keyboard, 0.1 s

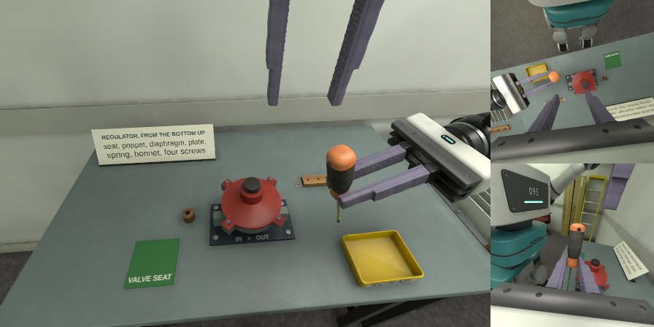R 144 260 197, -92 32 -21, -23 0 97, 26. L 72 127 243, 0 100 0, -100 0 0, 64. Base. Head 0 46. Camera 490, 0 72 70, 100 0 0

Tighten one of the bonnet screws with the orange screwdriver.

R> a4 r1 w2 e1 j2 x26
